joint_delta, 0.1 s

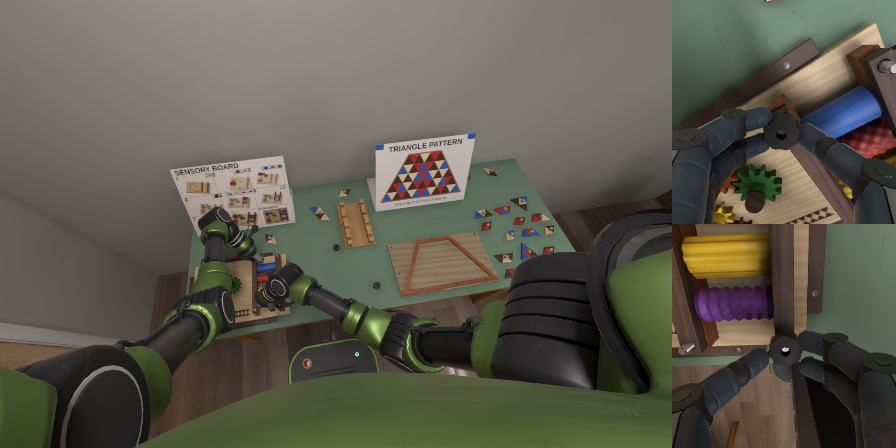R joints -51 4 78 31 -55 125, 329 154 96, 1 -1 -100, 6 -100 1, 22, tips 0 -20 144, 12 19 146, -12 19 145. L joints 9 20 53 27 -103 42, 519 241 83, 1 0 -100, -61 -79 -1, 19, tips 0 18 144, 12 -18 146, -12 -17 145. Torso joints 837. Base. Camera 98 -10 1025, 48 -8 -87, -16 -99 0

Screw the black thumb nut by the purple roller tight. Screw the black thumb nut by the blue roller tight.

R529563425588268147502t500499500i500503500m500501500 L456552418309431190485t500486495i500512496m500511496 B500500500
